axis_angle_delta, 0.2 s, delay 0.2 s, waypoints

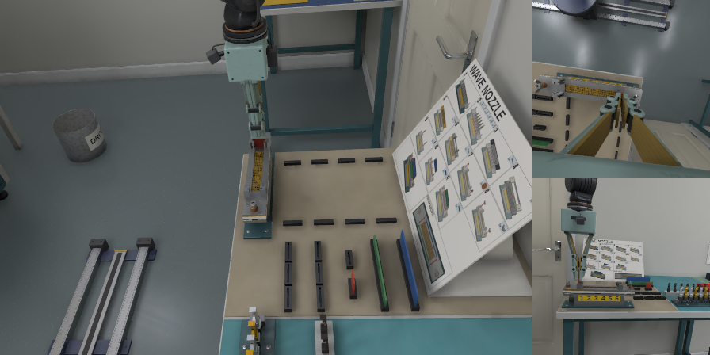R 756 530 130, 0 0 -100, 0 100 0, 2. Camera 868 -335 766, -9 73 -67, 100 4 -9

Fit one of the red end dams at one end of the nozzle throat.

position: 0.0 0.0 0.0; rotation: 0.16 -0.26 -0.95 0.5; gripper: 0.5
